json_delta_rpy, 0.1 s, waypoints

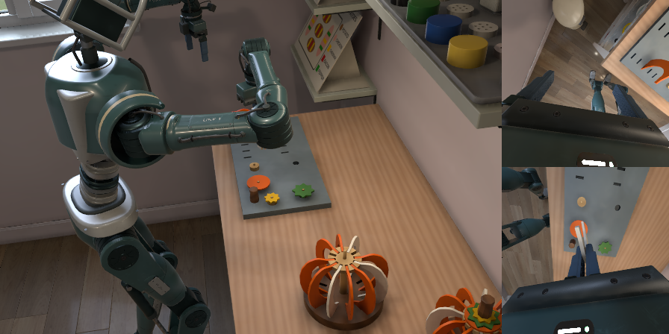R 408 -158 1096, 0 1 -100, 100 -3 0, 5. L 453 344 1106, 0 0 -100, 0 -100 0, 110. Base. Camera -226 -1319 1902, 37 72 -59, 86 -50 -7

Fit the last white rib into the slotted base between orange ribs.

{"right": {"position": {"x": -10.2, "y": -28.9, "z": 5.7}, "rotation": {"roll": 0.0, "pitch": -0.1, "yaw": -12.0}, "grip": 0.00}, "left": {"position": {"x": 0.1, "y": 0.0, "z": -0.6}}, "base": {"forward": -0.1, "left": 0.0, "turn_left": 0.0}}
